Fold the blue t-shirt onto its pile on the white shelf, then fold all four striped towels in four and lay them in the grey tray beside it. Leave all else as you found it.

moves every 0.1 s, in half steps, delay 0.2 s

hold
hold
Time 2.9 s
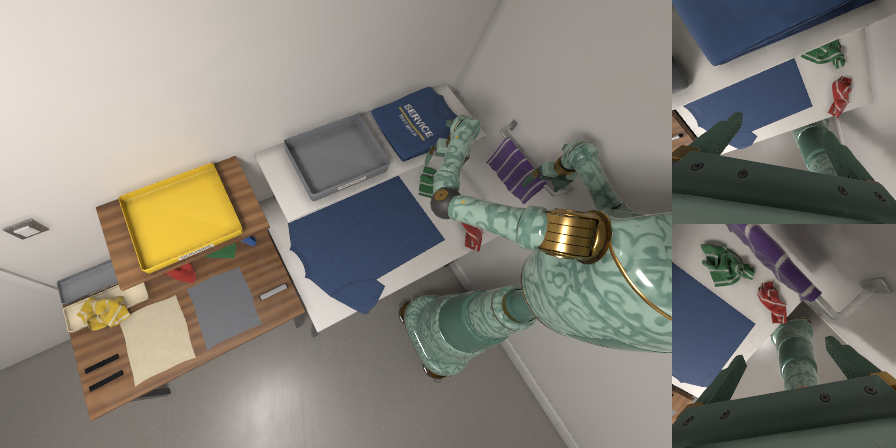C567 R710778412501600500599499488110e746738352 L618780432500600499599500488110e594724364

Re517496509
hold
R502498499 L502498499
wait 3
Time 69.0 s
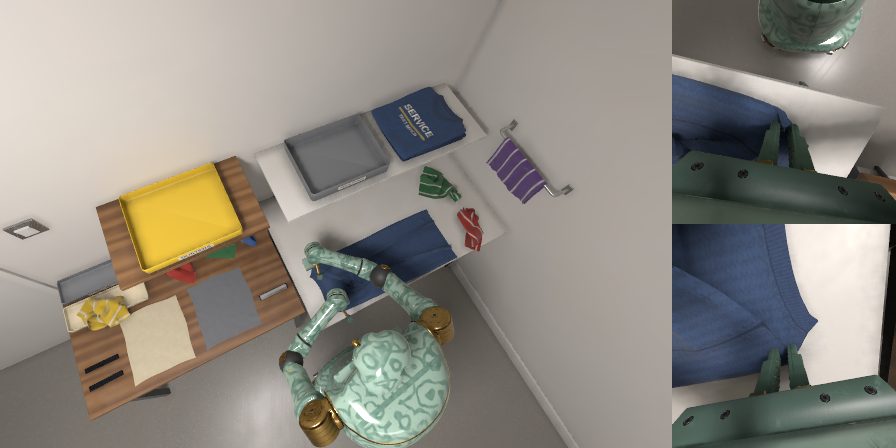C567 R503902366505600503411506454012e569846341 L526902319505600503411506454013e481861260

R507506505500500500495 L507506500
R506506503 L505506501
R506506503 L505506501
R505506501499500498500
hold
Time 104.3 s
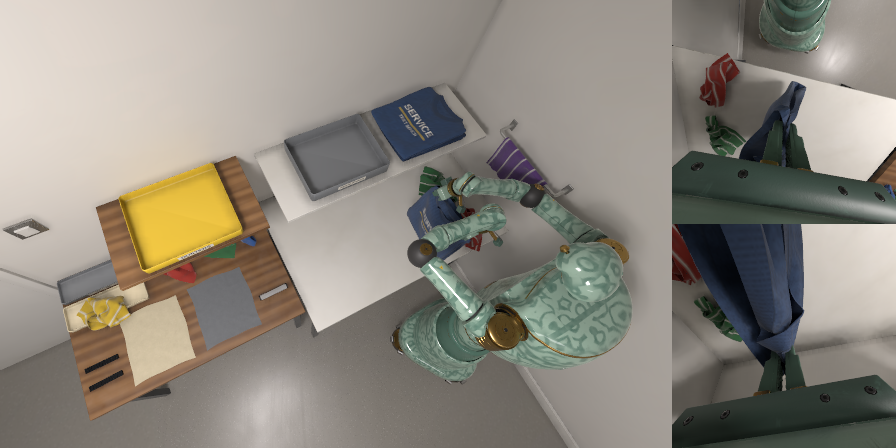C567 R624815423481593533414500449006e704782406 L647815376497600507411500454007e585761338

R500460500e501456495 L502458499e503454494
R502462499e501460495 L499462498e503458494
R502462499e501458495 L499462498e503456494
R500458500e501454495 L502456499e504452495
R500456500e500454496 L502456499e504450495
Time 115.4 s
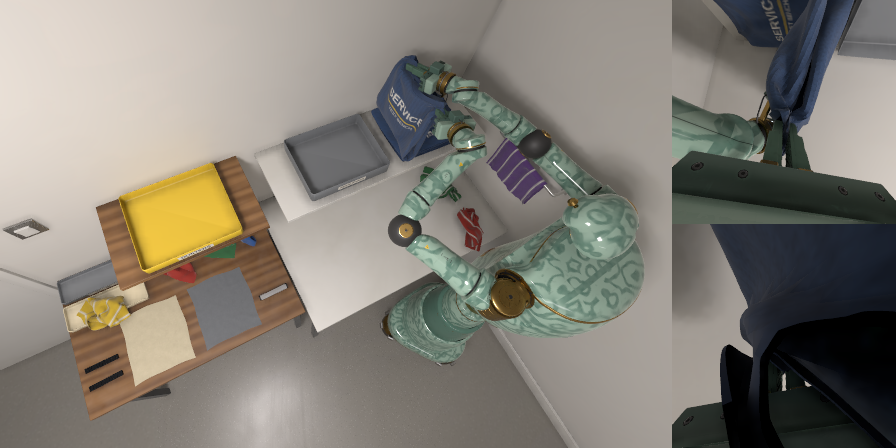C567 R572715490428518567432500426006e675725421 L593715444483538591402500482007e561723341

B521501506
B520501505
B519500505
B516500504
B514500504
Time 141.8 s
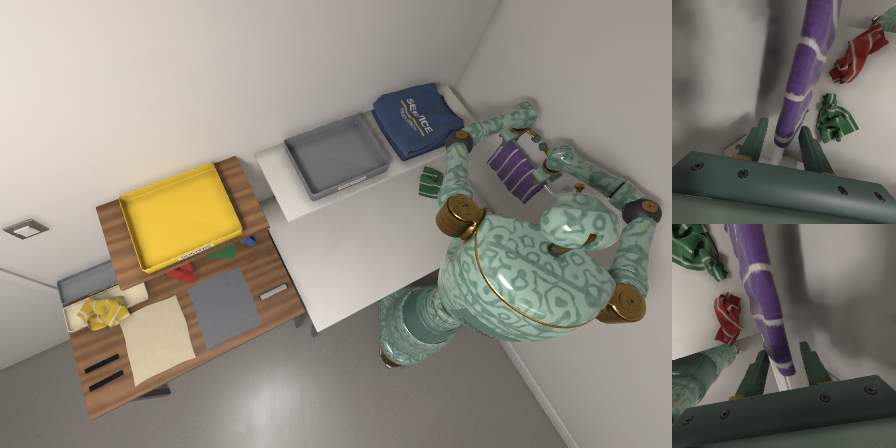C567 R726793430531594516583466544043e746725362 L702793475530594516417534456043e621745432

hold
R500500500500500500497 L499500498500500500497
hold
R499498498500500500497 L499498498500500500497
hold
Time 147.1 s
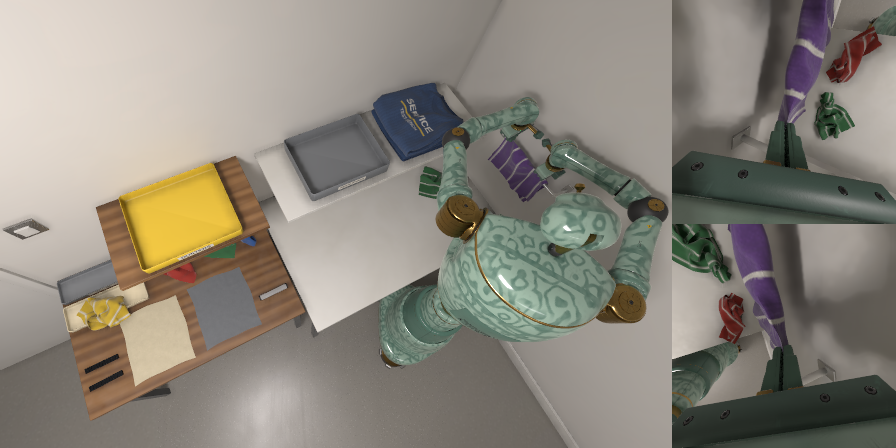C567 R723786429530594516583466544002e746721361 L700786474531594516417535456003e617742433

hold
hold
hold
hold
hold
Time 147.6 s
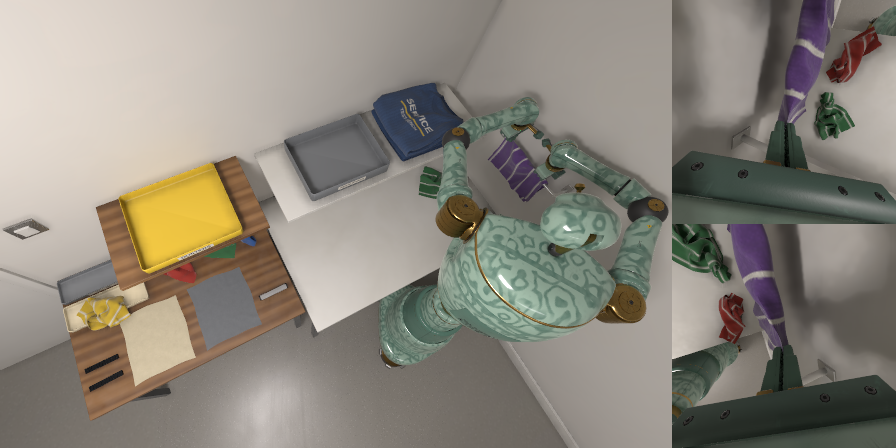C567 R723786429530594516583466544002e746721361 L700786474531594516417535456003e617742433

R499482498501500497500 L499482498
R496464498 L496464498502500499500
R493456495501500497500 L494454497
R492456493501500497500 L492456493501500497500
R492458493501500497500 L490460494502500496500
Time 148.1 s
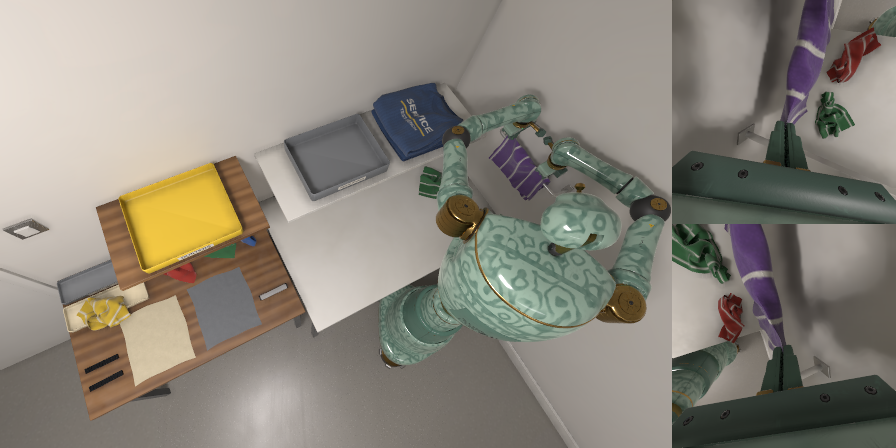C567 R723782429531594516583465544002e746719361 L699782473531594517417535456003e617740433

R489460493501500497500 L490462494502500496500
R486462492502500496500 L489462493501500497500
R486464492 L485462490501500497500
R483464491501500497500 L483464491
R482466489501500497500 L483466491501500497500
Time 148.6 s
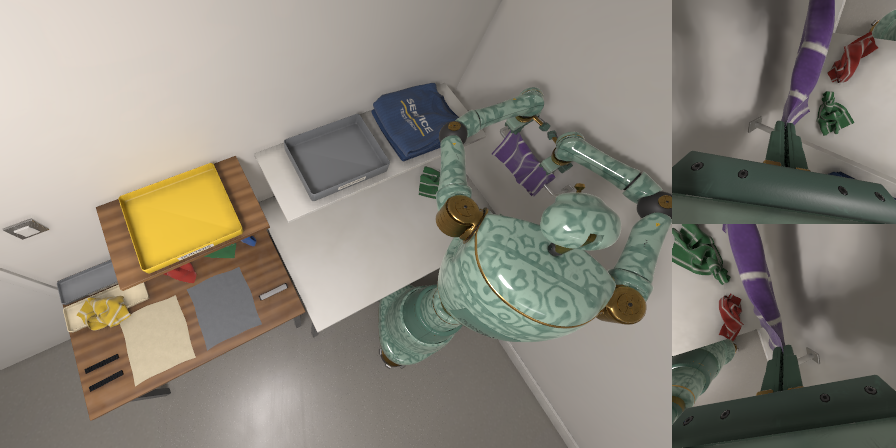C567 R720771428534592518582462543002e744711360 L697771472534592518418538457003e613736434

R482468489501500497500 L482468489
R482468489501500497500 L482470489501500497500
R481470488 L481470488
R479472487 L479472487
R476474486 L476472486e472478500
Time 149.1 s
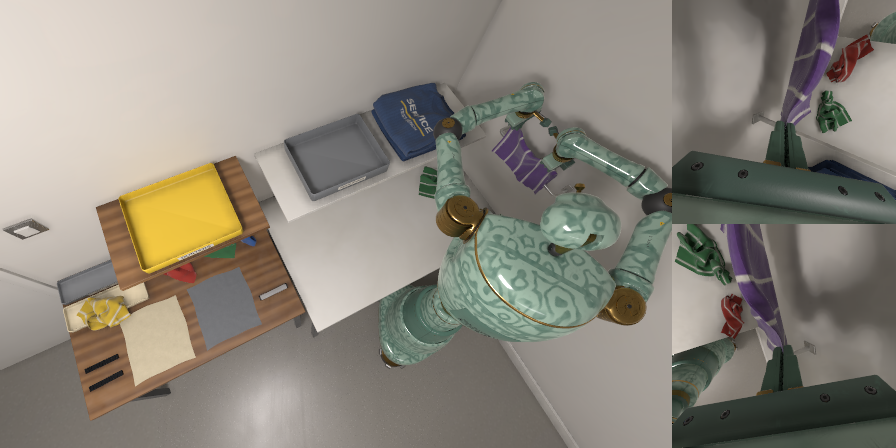C567 R716762425536591519581459543002e742704359 L692762470536591519419541457003e607732435

R472474484 L472474484
R469474483 L468474481
R466474481 L466474481
R465478479 L463478480
R462480478 L463480480
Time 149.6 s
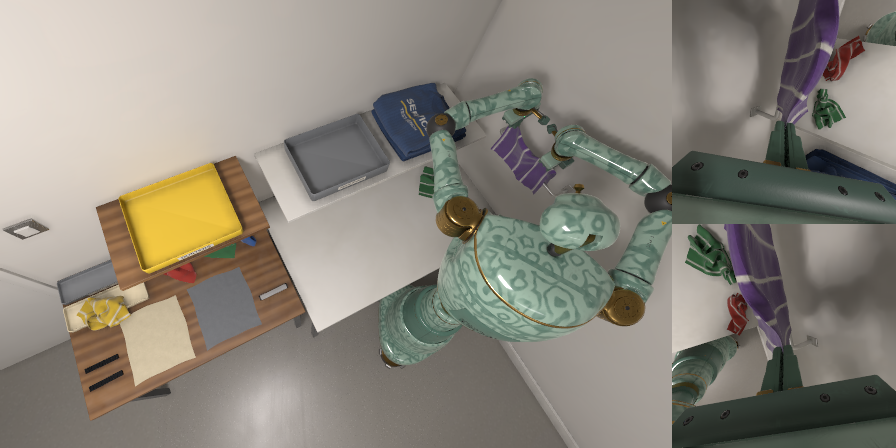C567 R708755421536591519581459543002e738698358 L685755466536591519419541457003e599727435

R462480478 L462480478
R463482480 L464482477
R476488486 L478488485
L491496496
R502500499
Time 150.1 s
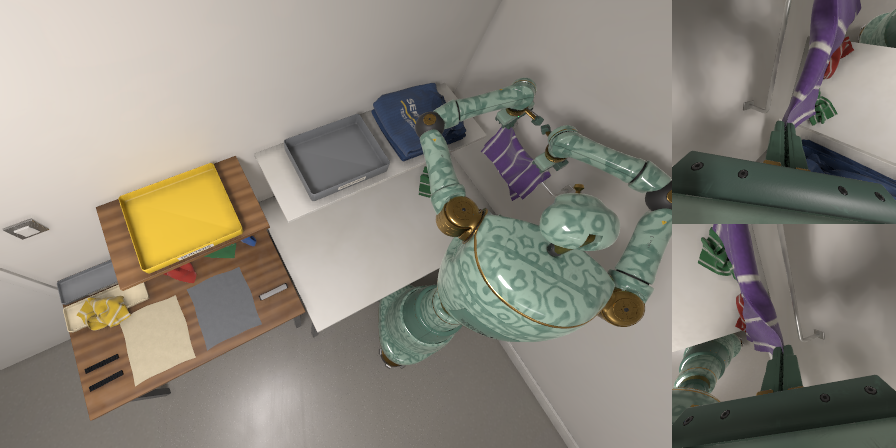C567 R698750416536591519581459543002e732692357 L675750460536591519420541457003e589725434

hold
hold
hold
hold
L501498497
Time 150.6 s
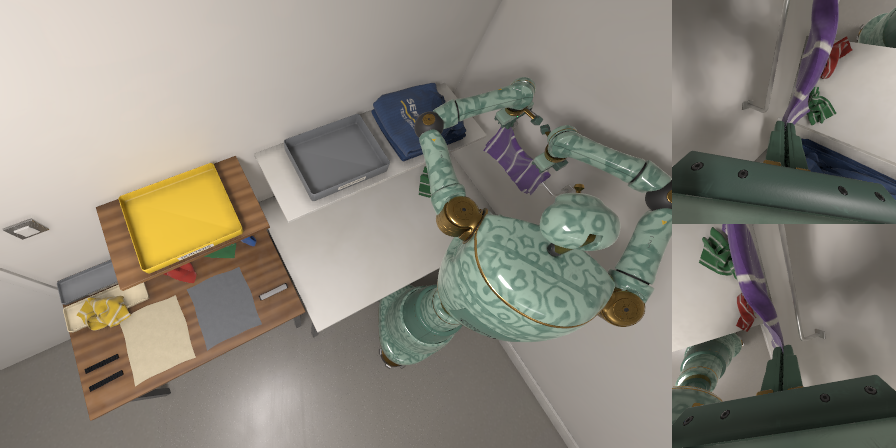C567 R698750416536592519581460543002e731691357 L675750460536591519419541457003e588725433

hold
hold
hold
hold
hold
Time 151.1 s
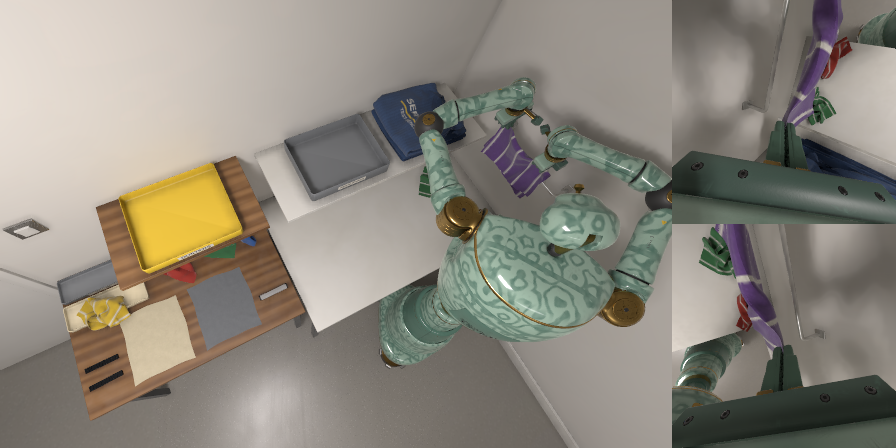C567 R698750416536592519581460543002e731691357 L675750460536591519419541457003e588725433

hold
hold
hold
hold
hold
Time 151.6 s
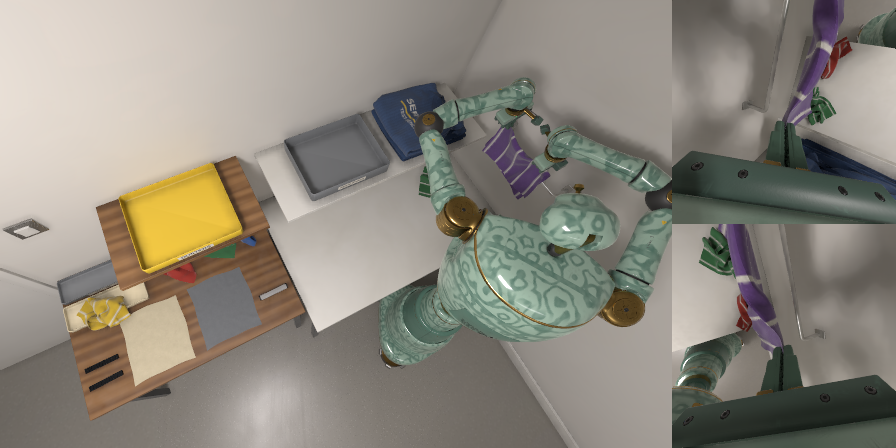C567 R698750416536592519581460543002e731691357 L675750460536591519419541457003e588725433

hold
hold
B499500501
B498499507
B495498517
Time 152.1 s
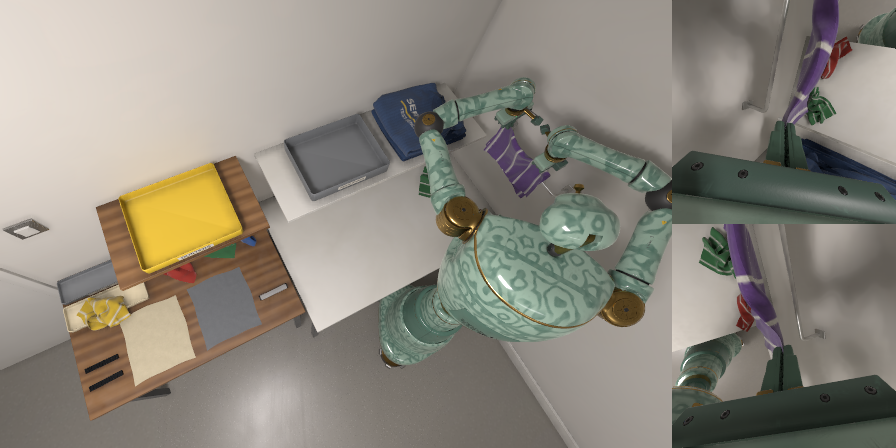C567 R698750416536592519581460543002e731691357 L675750460536591519419541457003e588725433

R499498498502500499500 B492497528
R498498497 L498498497502500499500 B489496537
B487495546
B485494554
L499498498 B483493560
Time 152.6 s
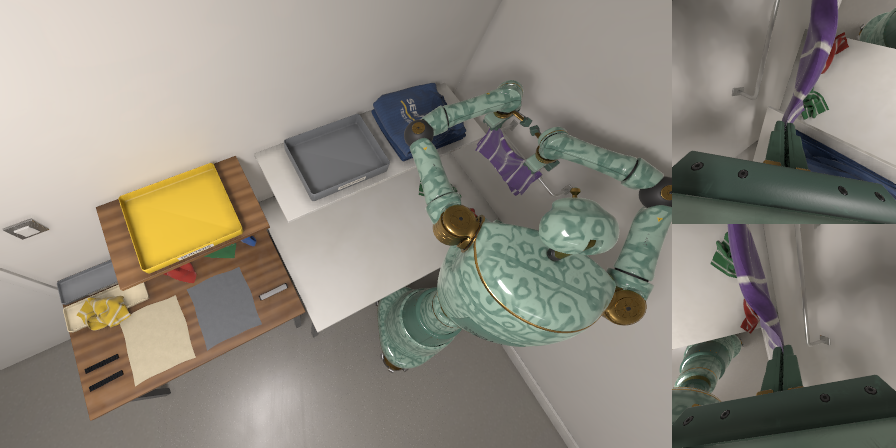C567 R688750416534591522576459550002e728691360 L661750458534591522424541450003e579725425

B481492567
B480492572
B479491577
B478491578
B478491580
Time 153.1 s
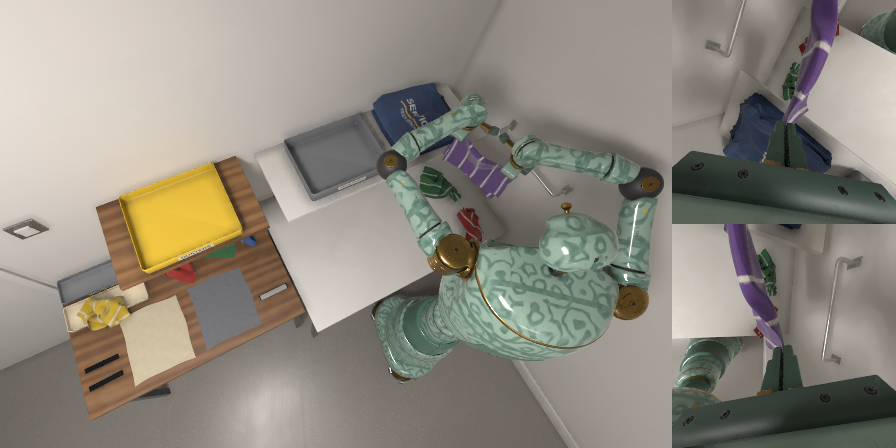C567 R663750411528591530562459567002e715691366 L625750445528591530438541433003e555725395

B478490582
B478490580
B478491579
B479492575
B480492571
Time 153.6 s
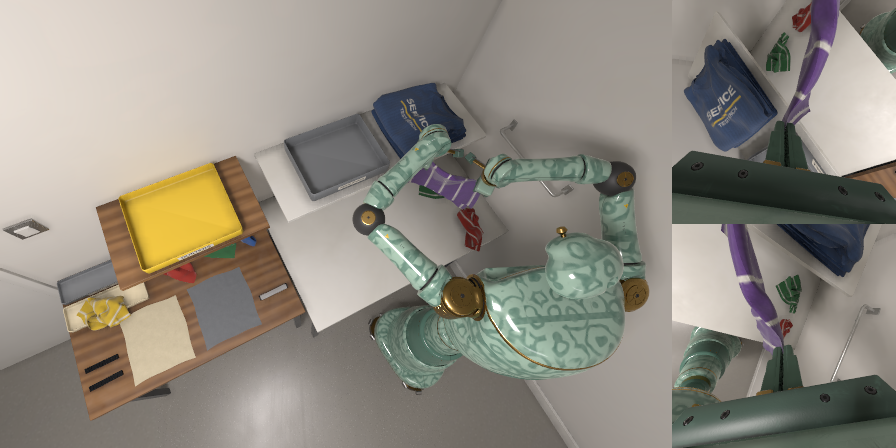C567 R634750397517591537539459583002e698691370 L588750419518591537461541417003e536725349

B481492565
B483493559
B486494552
B488496543
B490497534
